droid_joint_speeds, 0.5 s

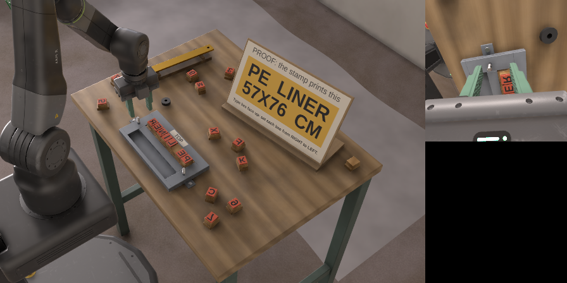R joints -28 28 117 0 35 -57, 377 93 63, 0 0 -100, 100 -10 0, 44. Torso joints 429. Base. Camera -72 -870 1114, 39 53 -75, 81 -59 0

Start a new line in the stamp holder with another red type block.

[-0.70, 0.03, -0.03, -0.01, 0.01, 1.27, 0.60, 0.000, 0.000, 0.000, 0.000]
